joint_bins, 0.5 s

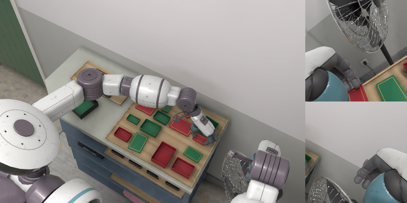R joints 45 95 18 103 94 -88 14, 565 -592 1316, 0 0 -100, 100 0 0, 76, tips 22 10 153, 30 107 155, 6 106 155. L joints 110 1 -85 69 92 -55 -21, 748 -330 949, 3 0 -100, -9 100 0, 50, tips 21 -23 153, 30 -91 154, 6 -95 155. Torso joints 429. Base. Camera 6 -549 2267, 47 33 -81, 61 -79 3

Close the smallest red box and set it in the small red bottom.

128 127 128 128 127 127 127 163 128 128 128 128 128 128 128 128 128 128 174 123 196 114 132 158 74 128 128 128 128 128 128 128 128 128 129 128 128 128
